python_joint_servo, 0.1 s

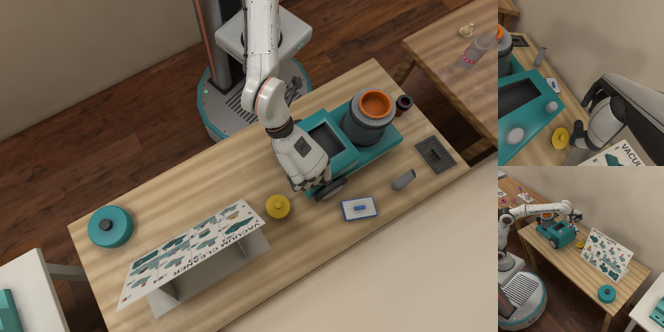R joints 46 21 74 9 70 -80, 589 -411 250, 0 -9 -100, 100 6 0, 22, tips 23 36 155, 24 96 157, 9 62 106, -14 57 94, -30 55 84. Torso joints 320. Base. Camera 715 -697 1133, -26 22 -94, 73 69 -4
arm.servo_j([0.811, 0.361, 1.290, 0.162, 1.222, -1.392])
arm.gripper.move(0.022)
arm.move_thumb(0.023, 0.036, 0.155)
arm.move_index(0.024, 0.096, 0.157)
arm.move_middle(0.009, 0.062, 0.106)
arm.move_ring(-0.014, 0.057, 0.094)
arm.move_little(-0.030, 0.055, 0.084)
torso.move(0.320)
base.move(0.000, 0.000, 0.000)

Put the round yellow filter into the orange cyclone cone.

arm.servo_j([0.840, 0.389, 1.315, 0.222, 1.137, -1.582])
arm.gripper.move(0.020)
arm.move_thumb(0.023, 0.037, 0.154)
arm.move_index(0.024, 0.095, 0.156)
arm.move_ring(-0.014, 0.057, 0.093)
